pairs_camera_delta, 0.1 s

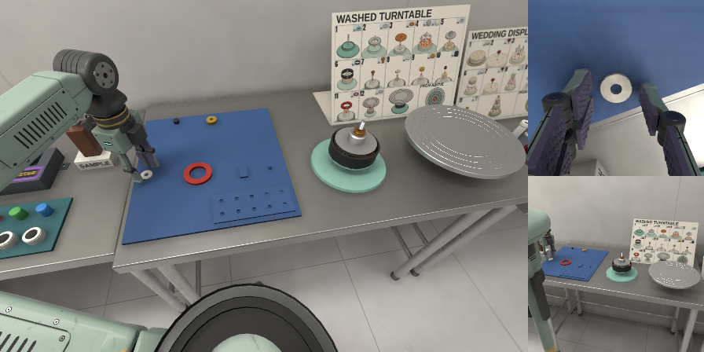R -301 -19 604, 0 64 77, -23 74 -62, 42. Base. Head -10 50. Camera 486, 0 -64 -77

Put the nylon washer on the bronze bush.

position x=+1 y=+5 z=+6 rotation rx=+0.1 ry=+0.0 rz=+0.1 | base forward=+0 left=+0 turn_left=+0.0 | head pan=+0.0 tilt=-0.1
